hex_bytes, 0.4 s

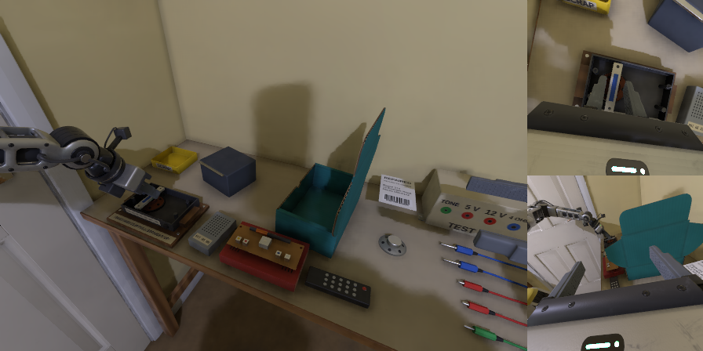R 279 218 226, -86 9 51, 51 2 86, 110. L -287 391 471, 21 86 46, 91 0 -41, 30. Base. Head 26 36. Camera 446, 0 59 81, 100 0 0

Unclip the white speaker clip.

8008008008008008000007DA7FC83D800800800BA6800800800800800
